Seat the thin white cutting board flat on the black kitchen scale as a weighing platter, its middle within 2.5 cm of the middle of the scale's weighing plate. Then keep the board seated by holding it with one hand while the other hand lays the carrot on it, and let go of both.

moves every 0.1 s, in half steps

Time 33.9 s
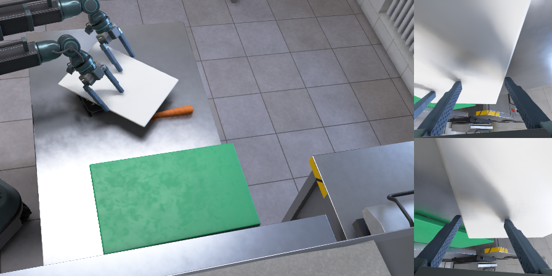C554 R464852529559576474549492587079e404804532 L471852574554576465545509589080e414804583

R476498589509508499500 L482490528493520502500
R482496576509506499500 L485490514493516502500
R490496562 L487490500493512502500
R495496551508500496500 L486490491493510502500
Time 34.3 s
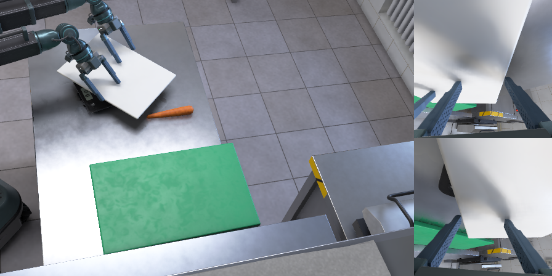C554 R460852538557577471554492584079e402804543 L470852582552577462550509586080e415804593

hold
L488492475
R505498529
hold
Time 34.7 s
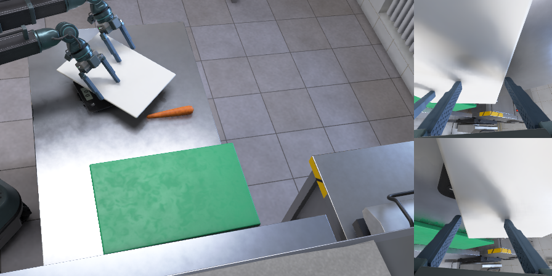C554 R460852539557577470554492584079e402804545 L470852582552577462550509586080e415804594

hold
R504496527 L488490468494508500500
R502496524508498496500 L488490466
R501496522 L487490464493510502500
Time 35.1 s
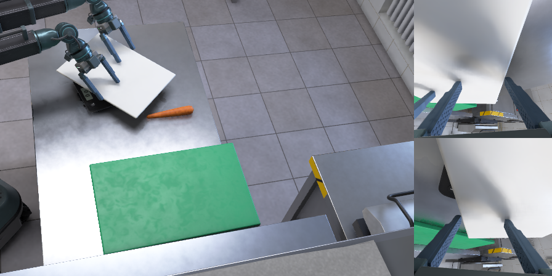C554 R459852538557576470555492583079e401804544 L470852582552576462551509586080e415804594

R500496523 L487490464
R502496524
hold
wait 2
R505502529 L489496471
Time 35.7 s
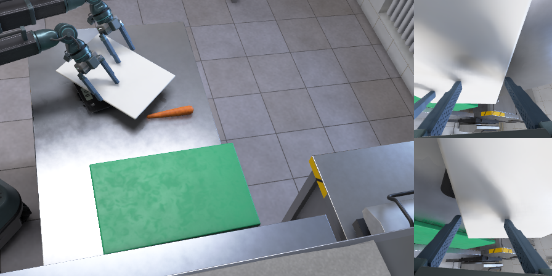C554 R459852537557576470555492583079e401804544 L470852581551576461551509585080e415804594

R505514529e504518514 L489508471e502518494
R505528529e504532514 L489522471e502532494
R505536529e504538514 L489530471e502538494
R505532529e504534512 L489526471e502534494
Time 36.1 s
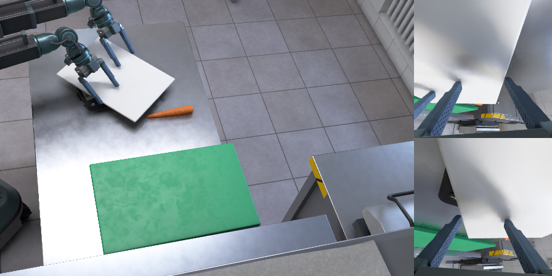C554 R459858537557576470555492583079e401810544 L470858581551576461551509585080e415810594

R505516529e504520512 L489510471e502520494
hold
L489488471
hold
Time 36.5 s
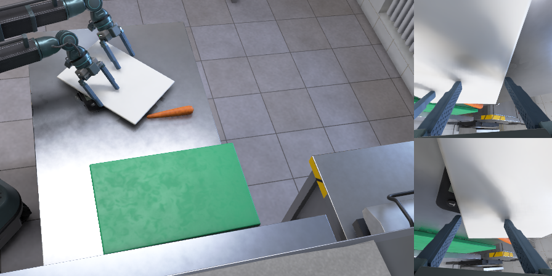C554 R459860537557576470555492583079e401812544 L470860581551576461551509585080e415812594

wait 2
R505498529 L489492471
R505500529 L489494471
R505502529 L489496471
R505504529 L489498471
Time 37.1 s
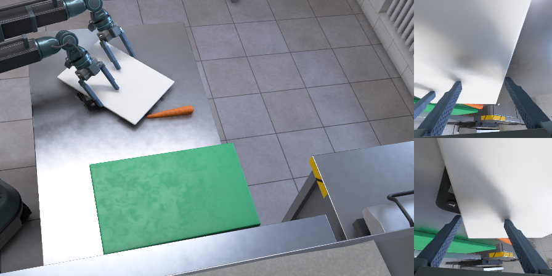C554 R459861537557576470555492583079e401813544 L470861581551577461551509585080e415813594

R505504529 L489498471
R505506529 L489498471
R505506529 L489498471
R498496499500500500500 L498494499500500500500
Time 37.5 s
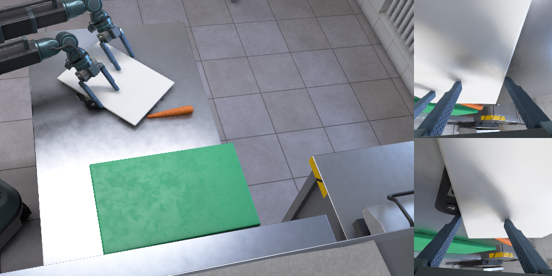C554 R459862537557576470555492583079e401814544 L470862581552576461551509585080e415814594

hold
hold
L497496497
hold
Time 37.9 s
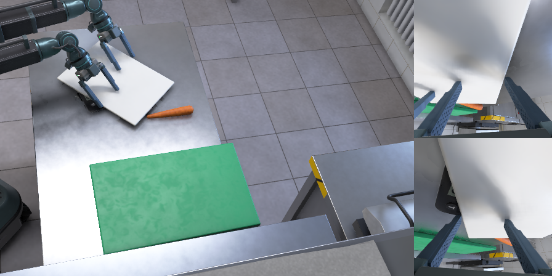C554 R459862537557576469555493583079e401814544 L470862581552576461551509585080e415814594

R498496499
R499492497499498497500 L498492499501500496500
R500486494496498494500 L499486502501500490500
R510478489491492490500 L501482504499500489500
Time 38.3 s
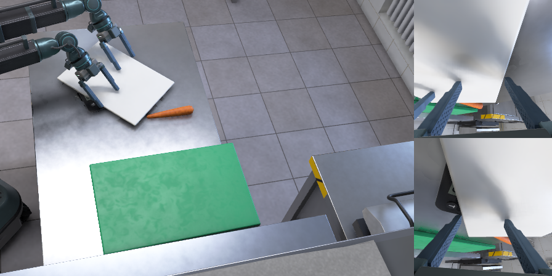C554 R459861537558575469554493584079e400814544 L470861581554575462552507585080e414814593

R526472486487484487495 L499480504498500489500
R545472486487474487500 L499476502494498487500
R560476486491468490491 L497470501492498487500
R572482488492466493500 L497468501491498484500
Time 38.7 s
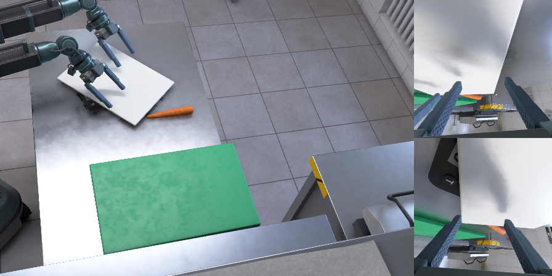C554 R468857534569568474539496592079e402814539 L470857582560569459551505586080e410814595

R575484492496464494487 L498466499491500484500
R576488494498464495500 L498470499492500487500
R578490495497464497484 L498476499495500490500
R580492495499464497500
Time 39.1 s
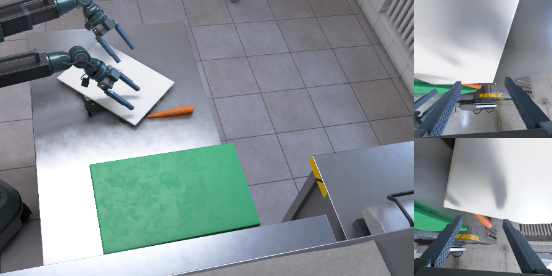C554 R485855533575565490514499599067e414814529 L470852582566560456552505585080e407814597

R582494496501464498493 L498492499499500497500
R585498493500464500500
R589502494497466503500
R584506495496472505500
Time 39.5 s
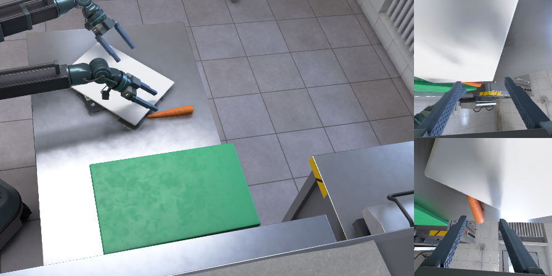C554 R503856532574566509488500599060e432814519 L470852582567560456552505585080e406814597

R580510495497476508500
R559510493499484508500
R537508496499492508497
R516502497
